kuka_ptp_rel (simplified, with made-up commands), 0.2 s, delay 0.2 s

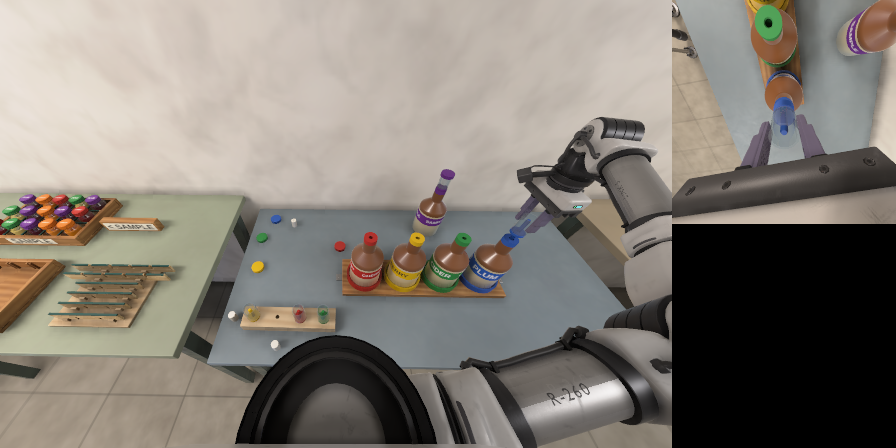R joints 85 100 -86 67 -82 97 -110, 636 -487 1043, 0 1 -100, 100 5 0, 35. Torso joints 674. Base. Head 0 48. Camera 249 0 1464, 67 0 -74, 0 -100 0

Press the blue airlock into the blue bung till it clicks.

PTP_REL {A1 0.07, A2 -1.04, A3 -0.76, A4 0.41, A5 -0.65, A6 -1.07, A7 0.16}
GRIP(26.3)
